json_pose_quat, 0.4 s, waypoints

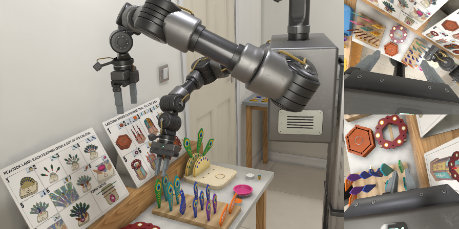R 553 -73 908, 12 45 -88, 97 -25 0, 20. L 584 113 1245, 0 0 -100, 0 -100 0, 110. Base. Camera 100 1225 1571, 27 -92 -29, -96 -27 -6
{"right": {"position": [0.553, -0.073, 0.908], "rotation": [0.148, -0.767, -0.594, -0.191], "gripper": 0.020}, "left": {"position": [0.584, 0.113, 1.245], "rotation": [0.000, -1.000, 0.000, 0.000], "gripper": 0.110}, "base": [0.000, 0.000, 0.000]}

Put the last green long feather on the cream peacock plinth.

{"right": {"position": [0.560, -0.048, 0.859], "rotation": [0.148, -0.767, -0.594, -0.192]}}
